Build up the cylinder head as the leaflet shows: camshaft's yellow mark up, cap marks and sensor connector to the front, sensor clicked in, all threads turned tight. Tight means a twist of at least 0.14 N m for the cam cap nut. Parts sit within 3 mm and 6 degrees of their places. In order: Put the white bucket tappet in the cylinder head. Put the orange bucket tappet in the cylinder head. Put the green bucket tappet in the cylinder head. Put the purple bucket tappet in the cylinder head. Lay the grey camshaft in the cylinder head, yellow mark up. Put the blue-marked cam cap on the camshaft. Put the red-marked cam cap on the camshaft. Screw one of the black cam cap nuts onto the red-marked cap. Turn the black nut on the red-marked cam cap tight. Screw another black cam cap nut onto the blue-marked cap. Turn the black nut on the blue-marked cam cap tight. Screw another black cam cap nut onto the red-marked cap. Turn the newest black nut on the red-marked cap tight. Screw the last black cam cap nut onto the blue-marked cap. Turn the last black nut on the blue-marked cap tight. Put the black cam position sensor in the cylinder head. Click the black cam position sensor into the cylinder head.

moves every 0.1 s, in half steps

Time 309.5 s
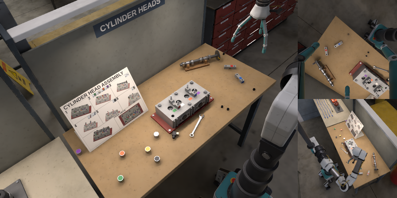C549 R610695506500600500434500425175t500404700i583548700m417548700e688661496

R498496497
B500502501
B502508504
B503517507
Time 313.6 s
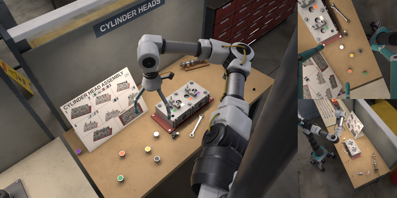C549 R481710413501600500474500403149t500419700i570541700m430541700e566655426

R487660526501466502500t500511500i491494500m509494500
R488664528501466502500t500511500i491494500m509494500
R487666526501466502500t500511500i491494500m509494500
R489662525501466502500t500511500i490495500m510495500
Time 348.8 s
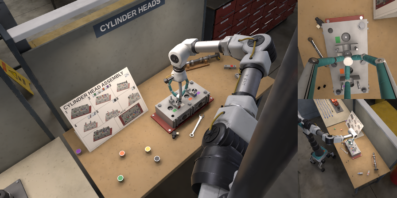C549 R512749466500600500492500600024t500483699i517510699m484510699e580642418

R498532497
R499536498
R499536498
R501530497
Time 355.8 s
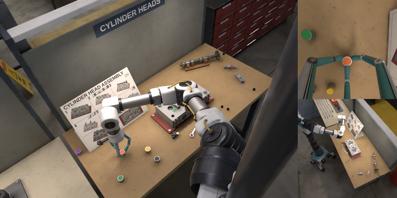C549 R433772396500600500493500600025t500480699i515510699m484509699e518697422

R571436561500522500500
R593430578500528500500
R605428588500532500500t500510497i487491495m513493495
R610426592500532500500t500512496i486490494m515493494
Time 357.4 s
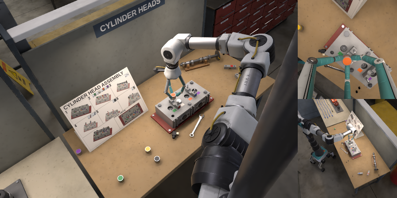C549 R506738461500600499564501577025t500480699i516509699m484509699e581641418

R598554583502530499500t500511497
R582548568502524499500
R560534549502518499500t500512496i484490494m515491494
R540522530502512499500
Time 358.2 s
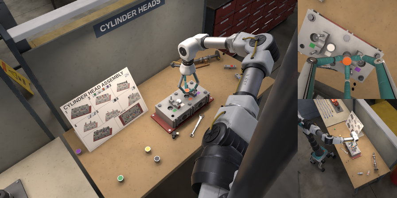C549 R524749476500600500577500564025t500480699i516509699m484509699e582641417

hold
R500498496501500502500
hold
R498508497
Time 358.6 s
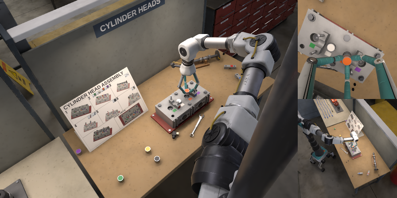C549 R524749476500600500577500564025t500480699i516509699m484509699e582641417

R498520497
R498532497
R498536497
R498536497
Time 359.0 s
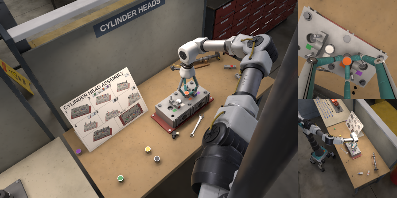C549 R523755476500600500577500564025t500480699i516509699m484509699e581643418

R501530497
R498518497t500509498i488491496m512493496
R499508498t500510497i487490495m513492495
Rt500511497i486491495m514492495
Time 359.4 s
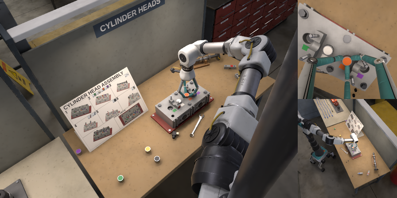C549 R523758476500600500577500564025t500480699i516509699m484509699e580644418

Rt500512496i484490494m515491494
Rt500513496i483490494m516491494
Rt500510497i487492495m512493496
R499498498t500503499i496497499m504498499
R499496498t500499500i501500500m499500500
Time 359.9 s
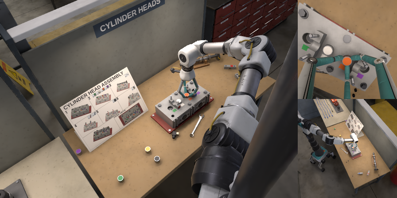C549 R523758476500600500577500564026t500479699i516509699m484509699e580644418

Rt500499500i501501500m499501500
Rt500498500i502501500m499501500
R501496497m499501500
hold
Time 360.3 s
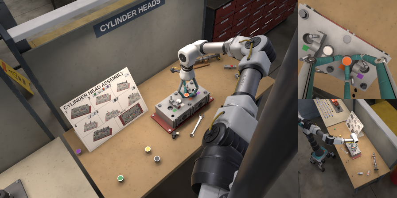C549 R523758476500600500577500564029t500477699i518509699m482509699e580644418

Rt500501500i501501500
hold
hold
R501484497i501502500m500501500
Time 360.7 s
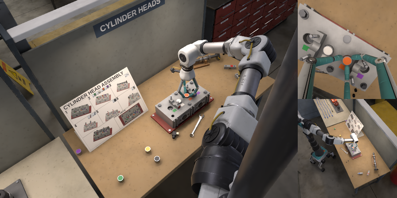C549 R523758476500600500577500564029t500478699i518509699m482509699e580644418

R499468494
R487444482
R472428463i501501500m499501500e511488491
R450422432t500499500m498501500
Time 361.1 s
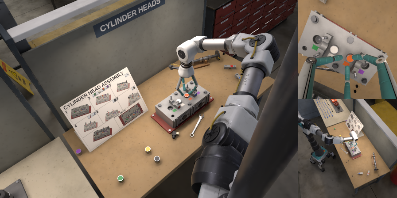C549 R520749473500600500577500564031t500478699i519511699m481511699e582641417

R430426404
R412444382
R402470372
R398496369
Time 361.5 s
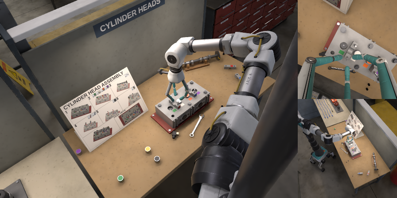C549 R505740453500600501577500564033t500477699i520512699m480511699e583638416

R398516369
R398528369
R400534368
R400536368
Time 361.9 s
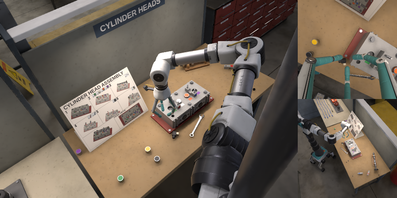C549 R487745430500600500577500564033t500477699i520512699m480511699e574647422

R400536368
R400538368
R398536369
R398536369e382620514
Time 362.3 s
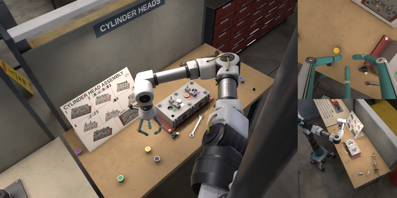C549 R470752408500600500577500564033t500477699i520512699m480511699e558668428

R400536368
R400536368
R400536368
R401536370
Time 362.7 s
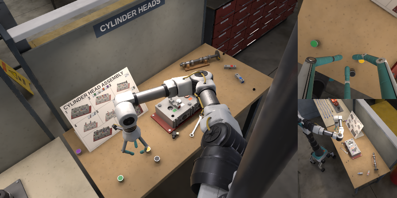C549 R452759385500600500577500564033t500477699i520512699m480511699e533688427

R402534372
R412532382
R427526399
R447518427
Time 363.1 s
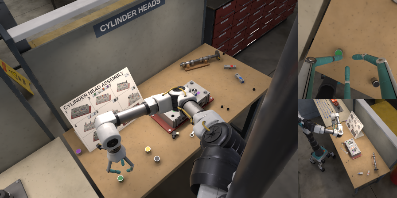C549 R437765366500600500577500564033t500477699i520512699m480511699e510701418

R465512451
R481504474
hold
hold
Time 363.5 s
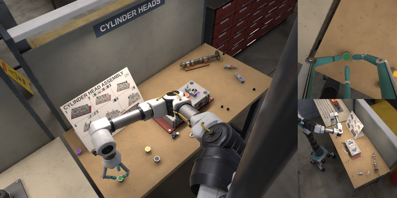C549 R433766362500600500577500564033t500477699i520512699m480511699e504704414

hold
R502510496t500496500i504502500m497502500
R502522496t500494500i505503500m495503500
R502534496
R501540497
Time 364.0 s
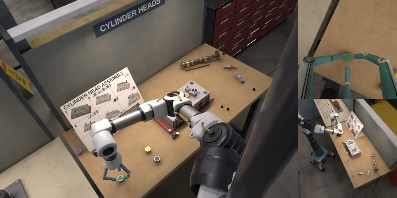C549 R433770362500600500577500564044t500472699i524514699m476514699e504705414

R501538497
R501532497
R502520499
hold
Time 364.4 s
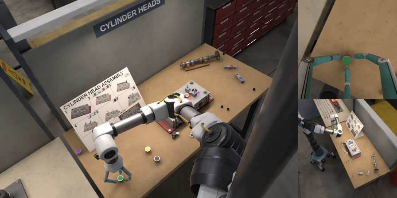C549 R433776362500600500577500564045t500471699i525515699m475514699e505707413

hold
hold
Rt500501500i498498500m502499500
Rt500504500i496497500m504498500
hold
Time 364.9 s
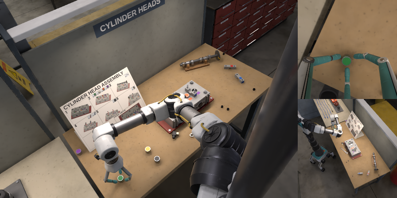C549 R433776362500600500577500564041t500473699i523513699m477513699e506707413

Rt500504500i496498500m504498500
Rt500504500i496498500m503498500
Ri496498500m503498500
Rt500504500i496498500m503498500
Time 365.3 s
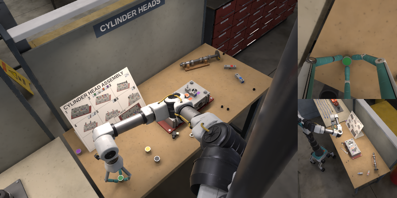C549 R433776362500600500577500564030t500478699i518510699m481511699e506707413

Ri496498500m503498500
Rt500499500i499500500m503498500
Rt500502499i496497498m504498499
Rt500508498i489494496m510495497
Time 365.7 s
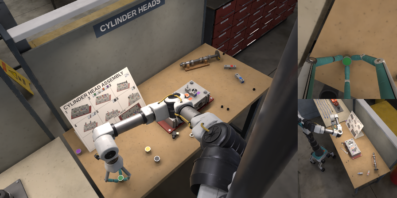C549 R433776362500600500577500564027t500479699i516509699m483509699e505707413

Rt500510497i488493495m511494496
R501496497i489493496
R501486497
R504474502t500508498
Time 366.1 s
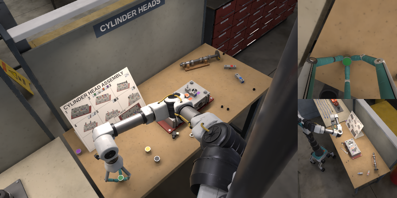C549 R433775362500600500577500564025t500480698i515509699m483509699e505707413

R517462522m511493496
R536458546
R559456579
R576460602
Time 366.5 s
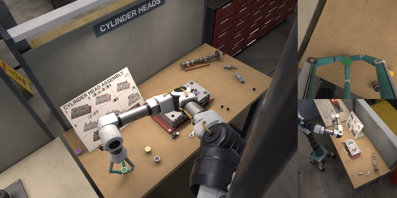C549 R440768371500600500577500564025t500480699i515509699m483509699e512702418

R585460617t500510498i487492496m513492496
R590462622t500511497i486491495m514491495
R591462623t500513496i484490494m516490494
R591462623
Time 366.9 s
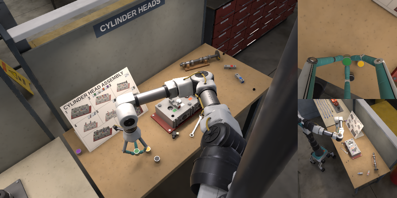C549 R455762393499600500577500564024t500481699i515509699m484509699e535689427

R589460624t500512496
R588460623t500510497i487492495m513492495
R588462623t500508498i490493497m511493496
R589464624
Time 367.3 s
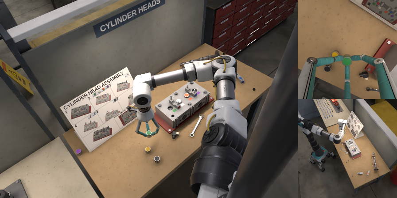C549 R471756415500600500577500564025t500480699i515509699m484509699e555671428

R589466624
R589468624
R589472624
R588476623
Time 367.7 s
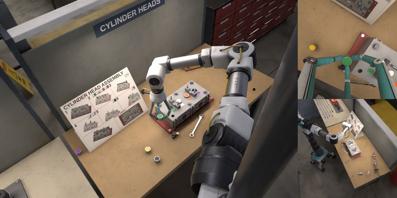C549 R486752438500600500577500564025t500480699i516509699m484509699e569654425

R581480610
R568484592
R549486566
R533490541
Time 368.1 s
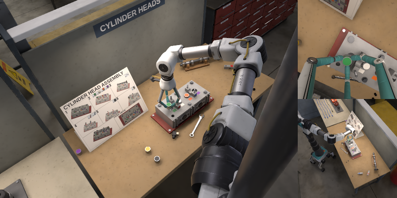C549 R497749453500600500577501564025t500480699i516509699m484509699e575645421

R516494521
R508496507
hold
hold
hold
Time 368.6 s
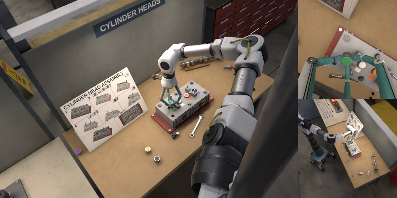C549 R499749455500600500577500564025t500480699i516509699m484509699e576644421

R500508496
R499520494
R499532494
R500534496
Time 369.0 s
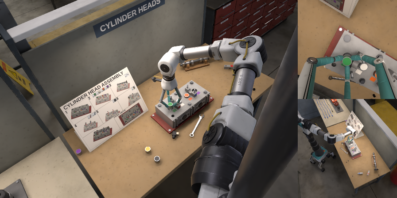C549 R499753455500600500577500564025t500480699i516509699m484509699e575646421

R500534496
R500528496
R500518496t500508498i489494496m510492496
hold
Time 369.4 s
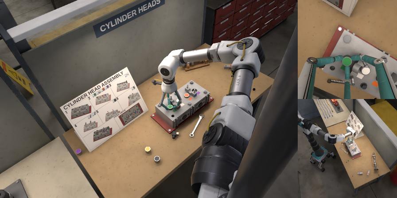C549 R498758455500600500577500564025t500480699i515509699m483509699e574648422

hold
Rt500509497i487493495m513491495
Rt500511497i486492495m514490494
Rt500509498i489493496m512492496
R501496497t500503499i496498499m504498499
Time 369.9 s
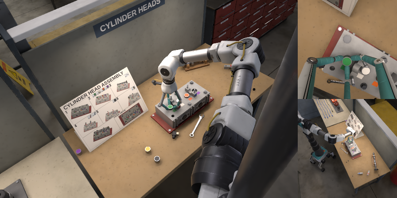C549 R498758455500600500577500564025t500480699i515509699m483509699e573648422

R501494497t500499500i501500500m499500500
Rt500499500i501501500m499501500
R501494497t500498500i502501500m498501500
hold
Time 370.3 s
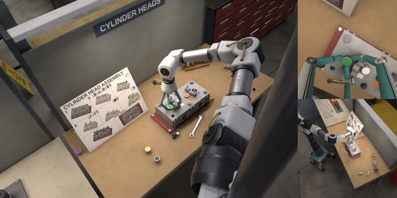C549 R498758455500600500577500564029t500478699i517510699m481510699e574648422

hold
Rt500501500
R501494497
R501484497
R497472495
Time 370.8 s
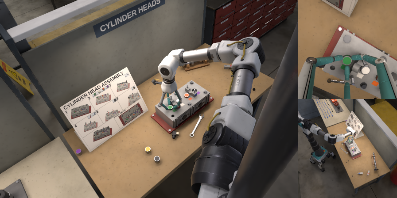C549 R498757455500600500577500564030t500479699i518510699m481510699e574647422

R478458485t500499500i502501500m499501500
R451452475500498500500
R410460459500496500500i502501500
R380472446500494500500t500499500i501501500m500501500
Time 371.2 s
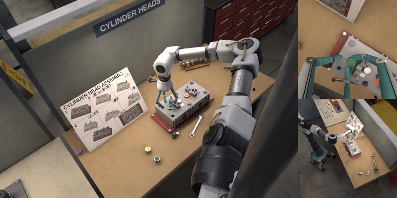C549 R491750452500600500576500565033t500478699i520511699m480511699e572650423

R360484435500492500500
R353488432500492500500e392622529
R351492428500492500500e374614521
R349492429500492500500
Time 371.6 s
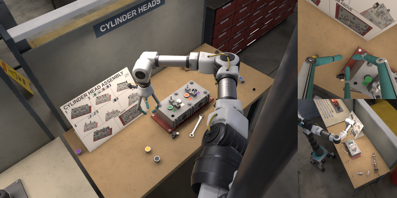C549 R466748441500600499573501568034t500477699i520512699m480512699e554670429

R350494426502492499500
R350496426503494501500
R352496425503494501500
R353496427501492502500
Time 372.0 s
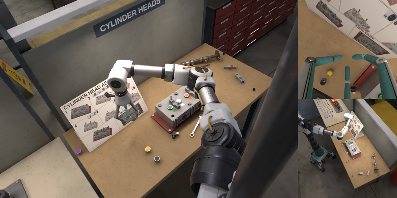C549 R439748428500600499570500571034t500477699i520512699m480512699e528684428

R353496427501492502500
R353496427501492502500
R353496427503492501500
R353496427503492501500
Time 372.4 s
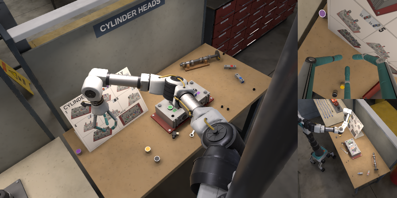C549 R413748416500600499566501575034t500477699i520512699m480512699e501689420

R353496427501492502500
R353496427501492502500
R359502430501492502500
R370512438501492502500
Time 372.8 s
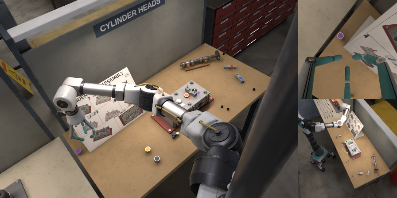C549 R387748404501600499563500578034t500477699i520512699m480512699e476685406

R395528454502494503500
R424546472502494503500
R458566494502494503500
R483580507501494502500
